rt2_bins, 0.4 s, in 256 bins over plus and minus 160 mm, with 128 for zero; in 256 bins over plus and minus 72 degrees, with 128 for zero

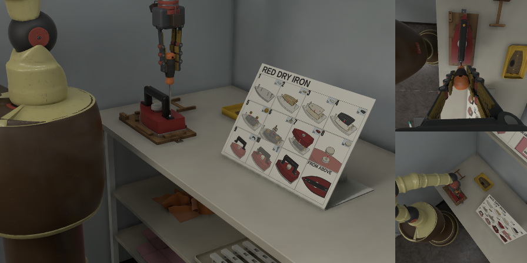R 435 -91 245, 1 0 -100, 100 -7 1, 31. Base. Camera -667 -1412 701, 63 68 -37, 74 -68 1

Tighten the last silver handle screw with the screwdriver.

0 128 127 129 127 129 218 213 128 128 128
